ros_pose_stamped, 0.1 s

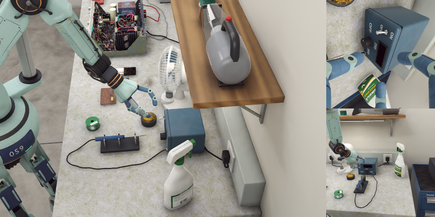R 395 378 144, 67 26 -69, 66 19 72, 57, tips 0 -36 146, 31 18 146, -32 18 147. Camera 1141 -389 1138, -48 55 -68, 77 64 -2
pose: {position: {x: 0.3953, y: 0.3780, z: 0.1436}, orientation: {x: 0.542, y: 0.742, z: 0.333, w: 0.211}}
gripper: {position: 0.0567}
thumb: {thumb_x: 0.0000, thumb_y: -0.0362, thumb_z: 0.1465}
index: {index_x: 0.0314, index_y: 0.0182, index_z: 0.1463}
middle: {middle_x: -0.0315, middle_y: 0.0185, middle_z: 0.1467}

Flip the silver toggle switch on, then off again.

pose: {position: {x: 0.3766, y: 0.3855, z: 0.1354}, orientation: {x: 0.476, y: 0.791, z: 0.333, w: 0.192}}
gripper: {position: 0.0568}
thumb: {thumb_x: 0.0000, thumb_y: -0.0362, thumb_z: 0.1472}
index: {index_x: 0.0316, index_y: 0.0183, index_z: 0.1463}
middle: {middle_x: -0.0321, middle_y: 0.0181, middle_z: 0.1465}
